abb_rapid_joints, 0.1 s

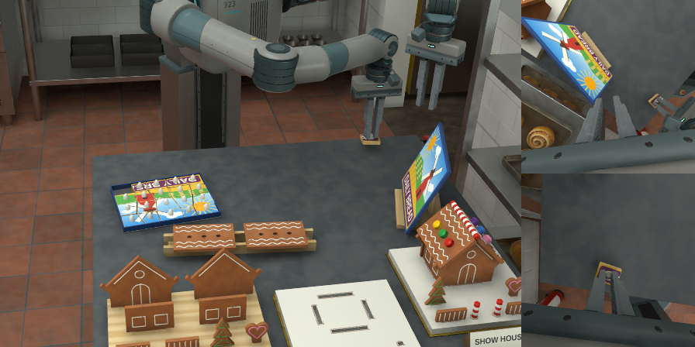R joints 87 -6 -92 90 -93 88 -61, 496 179 50, 0 0 -100, -39 -92 0, 11. L joints 112 23 -105 74 111 -90 -22, 702 148 238, 0 0 -100, -94 -34 0, 22. Torso joints 667. Base. Camera 1844 -1159 1048, -69 50 -52, 57 82 3
T_ROB_R: MoveAbsJ [87.5,-6.2,-91.9,89.8,-93.1,88.3,-61.0], vmax, fine, tool0;
T_ROB_R: g_MoveTo 11.2;
T_ROB_L: MoveAbsJ [112.4,23.1,-105.3,74.3,111.3,-89.7,-21.9], vmax, fine, tool0;
T_ROB_L: g_MoveTo 22.0;
Set_torso [666.8];
Set_base [0.0,0.0,0.0];

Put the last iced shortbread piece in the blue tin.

T_ROB_R: MoveAbsJ [88.9,-1.5,-90.6,96.6,-91.6,89.6,-50.6], vmax, fine, tool0;
T_ROB_R: g_MoveTo 8.4;
T_ROB_L: MoveAbsJ [112.4,23.0,-105.3,74.2,111.3,-89.7,-21.9], vmax, fine, tool0;
Set_base [0.1,0.1,0.0];
